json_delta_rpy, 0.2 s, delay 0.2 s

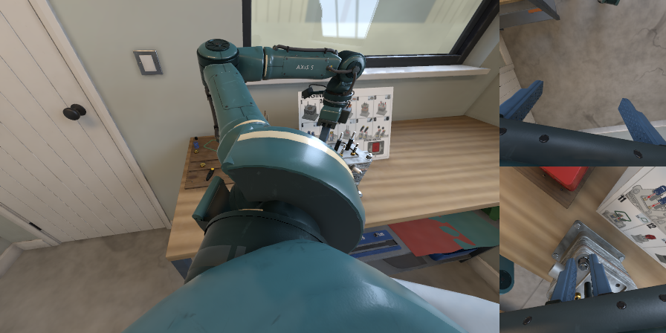R -78 -583 174, 0 0 -100, -31 -95 0, 20. L 488 53 224, 0 0 -100, 0 100 0, 110. Base. Head -77 40. Camera 48 -83 455, 17 -75 -64, -98 -22 0

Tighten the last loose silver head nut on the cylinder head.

{"right": {"grip": 0.00}}
